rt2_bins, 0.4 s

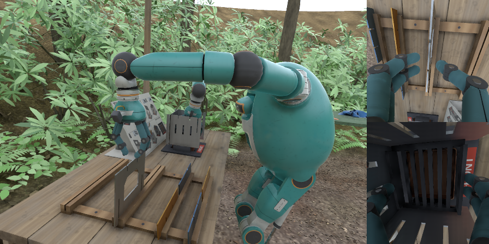R 421 -90 99, 17 -16 -97, -97 15 -20, 111, tips 0 -64 146, 12 64 146, -12 65 146. L 552 480 201, -7 1 -100, 98 -17 -7, 25, tips 0 22 145, 12 -20 146, -12 -20 146. Base. Camera 374 1049 448, 6 -96 -25, -99 -8 6

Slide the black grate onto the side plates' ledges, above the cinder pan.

0 126 129 130 128 128 128 35 128 128 128 128 127 128 128 127 129 128 128 122 129 129 126 214 128 125 128 128 131 128 128 131 128 128 128 128
